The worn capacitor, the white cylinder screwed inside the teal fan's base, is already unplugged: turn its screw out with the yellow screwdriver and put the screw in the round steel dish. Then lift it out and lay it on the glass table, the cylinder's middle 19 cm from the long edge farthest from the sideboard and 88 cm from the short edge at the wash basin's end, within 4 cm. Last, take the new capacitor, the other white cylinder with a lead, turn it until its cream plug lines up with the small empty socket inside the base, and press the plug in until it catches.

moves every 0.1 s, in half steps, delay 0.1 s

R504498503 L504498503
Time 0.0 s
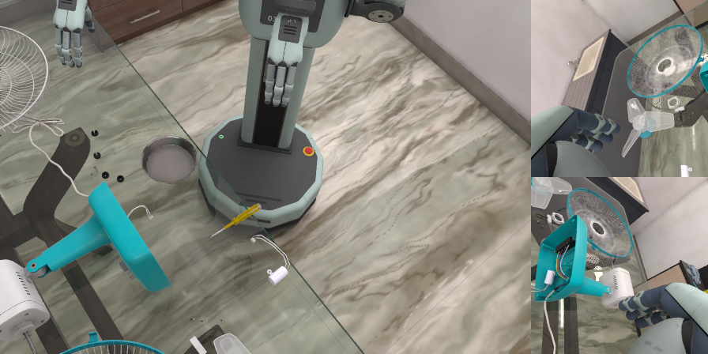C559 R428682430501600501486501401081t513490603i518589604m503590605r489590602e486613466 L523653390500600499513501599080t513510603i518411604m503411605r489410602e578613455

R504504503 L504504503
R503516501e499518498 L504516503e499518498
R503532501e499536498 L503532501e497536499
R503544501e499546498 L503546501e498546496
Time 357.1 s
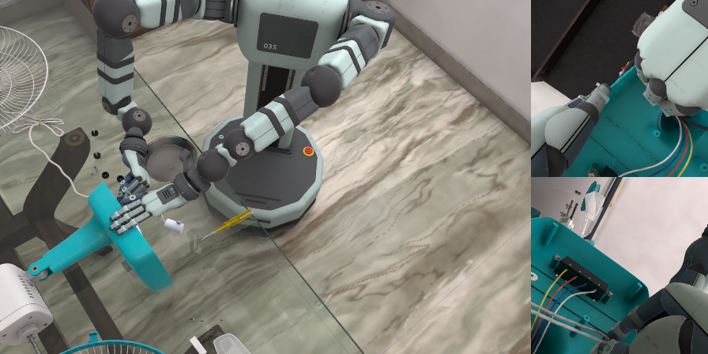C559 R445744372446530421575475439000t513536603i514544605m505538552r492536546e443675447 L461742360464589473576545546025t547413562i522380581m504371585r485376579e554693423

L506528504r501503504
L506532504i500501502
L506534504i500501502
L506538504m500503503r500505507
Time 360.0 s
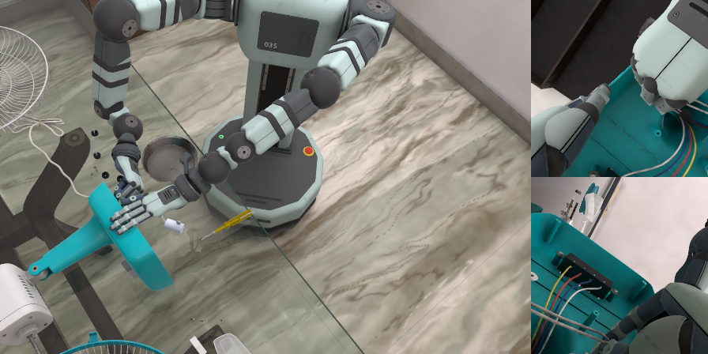C559 R442746369450529418578474443000t513536603i514544605m505538552r492536546e442679446 L461743359461586468575550544024t547413562i522381582m504373587r485377581e554696423

R501504493 Li500503503m500501502
Lr501518516
Lm500501502
Lm500502502
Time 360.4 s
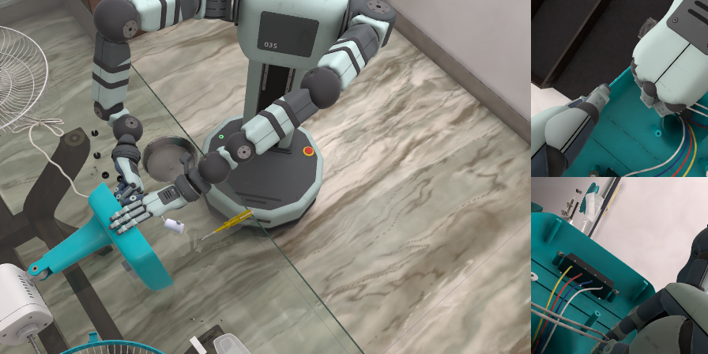C559 R442746368450529418578474443000t513536603i514544605m505538552r492536546e442679446 L461743359461586468575550544026t547413562i523381582m504369583r485378582e554696423

hold
Lm500504505r500517516
R498502496 Li499502502
R496502497 Lm500505506
R496502496 Lm500505505r500517516
R496502496 Lm500505505
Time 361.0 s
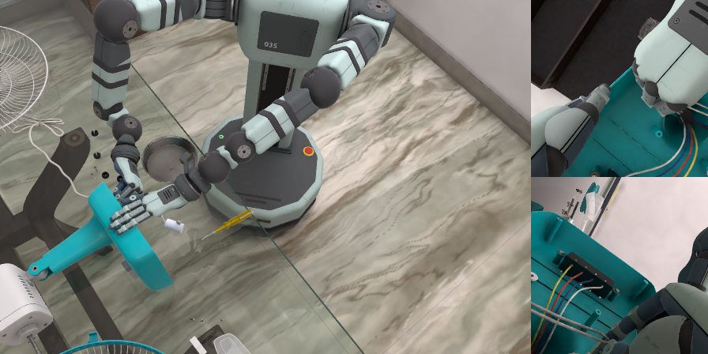C559 R442746368450529418578474443000t513536603i514544605m505538552r492536546e442679446 L461743359461586468575550544025t547413562i522381583m504370584r485378581e554696423

R497504495 L510556506i500500501m500504504
R497504495 Li500499500m500505505
R496502493t507519491i506473483 Lm500504504r501517515
R496502493t508523488i508470480 L510556506i500503503m500505504
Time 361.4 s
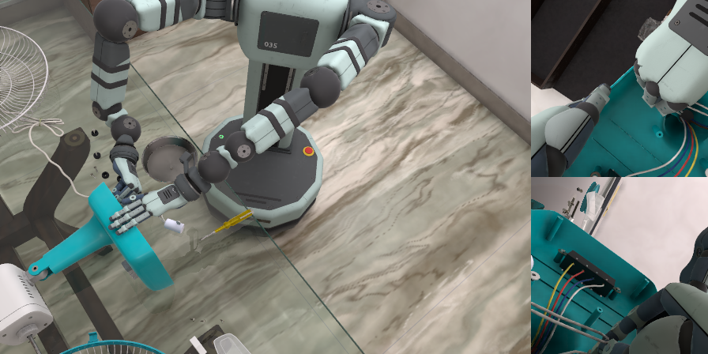C559 R441746367451529418578474443000t513536603i514544605m505538552r492536546e442679446 L461742359461587468575550544025t547413562i522380582m504371585r485378582e554695423

R501502497t508529482i509465473 Lm500504503
Lm500505504r501517514
Li500500499m499504502r501516513
hold
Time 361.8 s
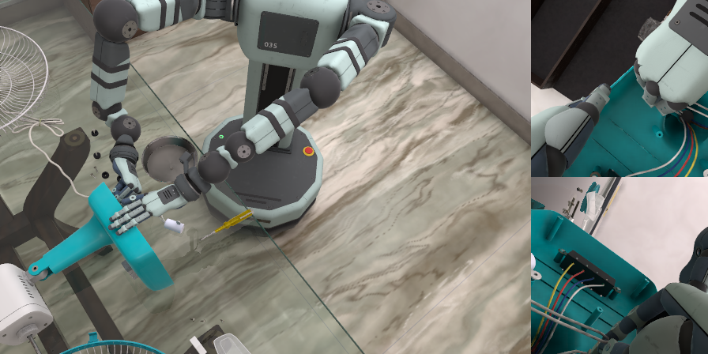C559 R441746367451529418578474443000t514536603i514544605m505538552r492536546e442679446 L461743359461586468575550544024t547413562i522381584m504370585r485380583e554696423

Li500499499m499502500
Li500501501m500501499
Rt509535475i512461464 Lm500499498
R500502496501498502500t510539469i513459457 Lm500501501r501519517
R497502495t510542464i514458451 L508548507m500500501r501519518
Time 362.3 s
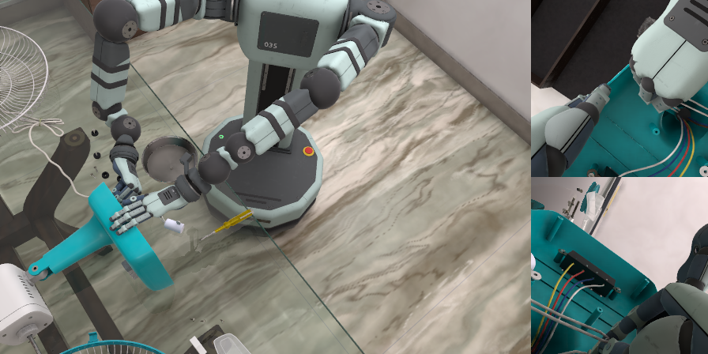C559 R441746367451529418578474443000t514537603i514544605m505538552r492536546e442679446 L461744359462587469575549544025t547413562i522379580m503373585r485377579e554696423

R497502495503498501500 L508550507m500499501
R497500495503498501500t510539466i515456451 Lm500499501r501520519
Rt510537468 Li500502503r501521519
R501500493501498502500t510536470 Lr500520518
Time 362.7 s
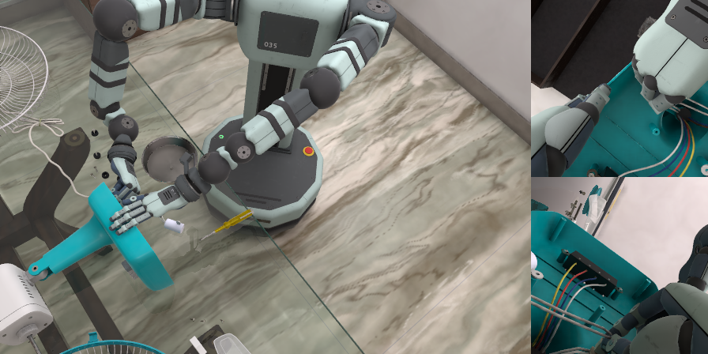C559 R440746368451530418579475444000t513541602i514548604m506538553r492536546e442679446 L461744359461587468575549544026t547413562i522379580m503370584r485376579e554696423

Li500502503m501502503r500520518
Lr501520518
hold
Lm500504504r501521518
Li501503503m500504505r501521518
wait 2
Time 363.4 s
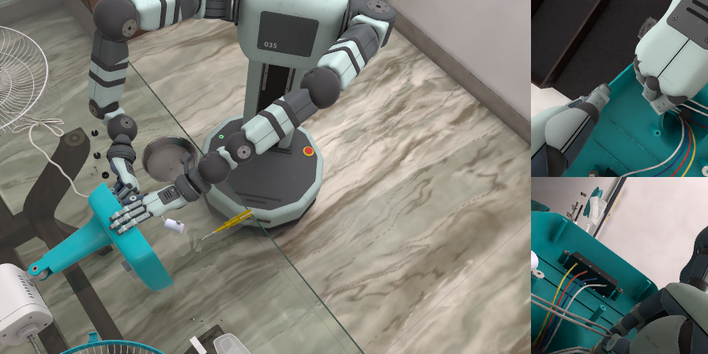C559 R440746368452530418580476445000t513541602i514548604m506538553r492536546e442678446 L461743359461587468575550544025t547413562i522379581m504370585r485378581e554696423

Rt509534473i514455456 Lm500504504r501520518
Rt508529480i512457464
Rt508525484i511459469 Lm500504504r501520518
Rt508523486i511461471
Rt507522487i510463473 Li500502502m500502502
Rt507522488i509464475
